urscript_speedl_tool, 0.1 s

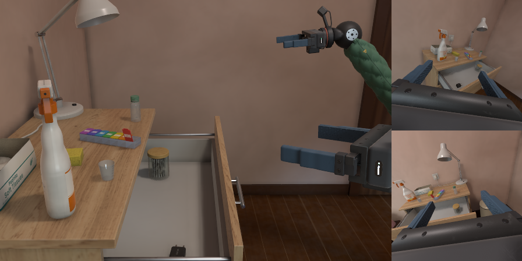R 288 188 1325, -99 11 1, 1 2 100, 110. L 160 212 516, -77 10 63, 63 4 77, 110. Camera 637, 0 35 94, 100 0 0

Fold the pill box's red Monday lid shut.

speedl(in_tool([-0.035, -0.147, 0.204, -0.09, -0.37, 0.05]), a=5) # right
rq_move(0) # right
speedl(in_tool([0.000, 0.000, 0.000, 0.00, 0.00, 0.00]), a=5) # left
rq_move(0) # left
